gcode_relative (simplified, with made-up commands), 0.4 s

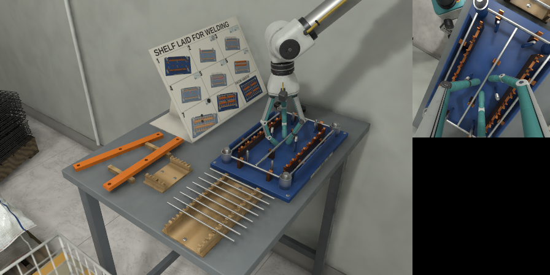R 216 -653 41, -9 8 -99, 73 -67 -12, 28, tips 0 -10 200, 22 13 200, -22 14 200. Base. Camera 468 233 640, -3 -84 -55, -100 5 -3

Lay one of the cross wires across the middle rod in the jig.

G91 G1 X3.0 Y2.3 Z12.6 A0.0 B-0.2 C-2.0 S31.5
M100 (thumb) 0.0 1.0 -0.2
M100 (index) 1.4 0.8 0.1
M100 (middle) -1.0 0.1 0.1
